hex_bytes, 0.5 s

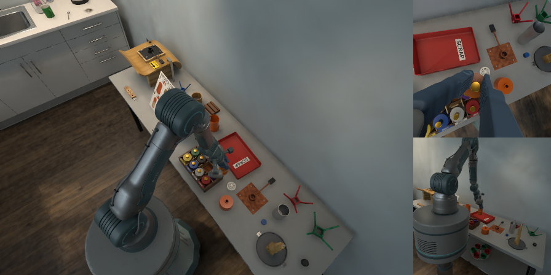R 125 1034 457, 42 91 1, 3 0 -100, 19. Base. Camera 2090, 2 85 53, 100 -2 0

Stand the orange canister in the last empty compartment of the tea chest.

3F34D487F9267C9561FFF800800800
